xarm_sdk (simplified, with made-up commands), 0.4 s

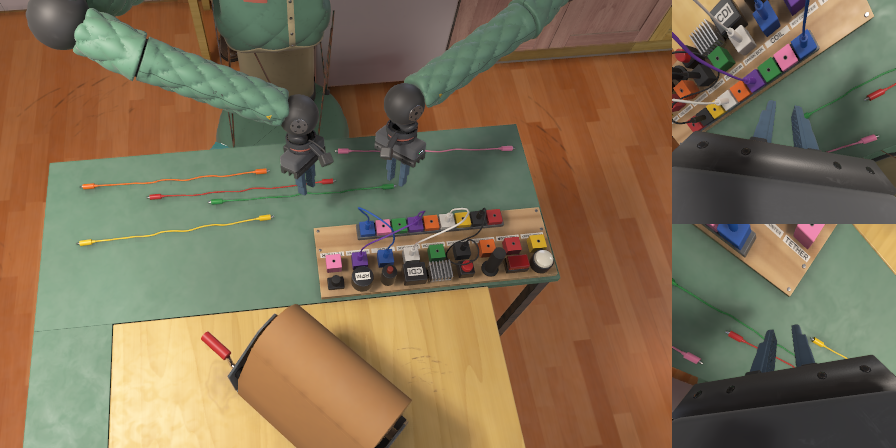R 714 43 119, 31 4 -95, 72 -66 20, 23. L 725 259 138, 32 -2 -95, -69 -69 -22, 23. Base. Camera 1468 -5 1451, -43 7 -90, 11 99 2
right.set_servo_cartesian([714.1, 42.9, 118.6, 167.8, -13.3, 50.1])
right.set_gripper_position(175)
left.set_servo_cartesian([724.6, 258.6, 138.0, -166.9, -13.9, -48.5])
left.set_gripper_position(180)
base.move(0.0, 0.0, 0.0)

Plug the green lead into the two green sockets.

right.set_servo_cartesian([698.0, -36.5, 101.0, 166.9, 8.9, 61.6])
left.set_servo_cartesian([704.8, 255.1, 109.7, -166.0, 8.4, -60.8])
base.move(0.1, 0.0, 0.0)
